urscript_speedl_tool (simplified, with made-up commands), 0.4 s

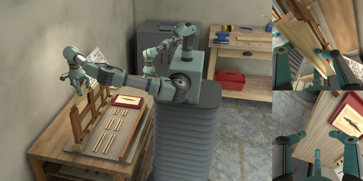R 72 1036 1757, 0 100 0, -97 0 26, 72, tips 0 -44 147, 38 22 146, -38 22 147. L -362 829 1337, 4 100 -1, -96 4 26, 56, tips 0 -2 141, 44 -30 146, -44 -30 146. Base. Camera 2012, -1 53 85, 100 3 0

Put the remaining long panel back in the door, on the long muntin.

right: speedl(in_tool([0.000, 0.000, 0.000, 0.00, 0.00, 0.00]), a=5)
right: rq_move(127)
right: set_thumb([0.000, 0.000, 0.000])
right: set_index([0.000, 0.000, 0.000])
right: set_middle([0.000, 0.000, 0.000])
left: speedl(in_tool([0.000, -0.001, 0.012, 0.00, 0.00, 0.00]), a=5)
left: rq_move(155)
left: set_thumb([0.000, 0.000, 0.000])
left: set_index([0.000, 0.000, 0.000])
left: set_middle([0.000, 0.000, 0.000])
set_base([0.000, 0.000, 0.000])
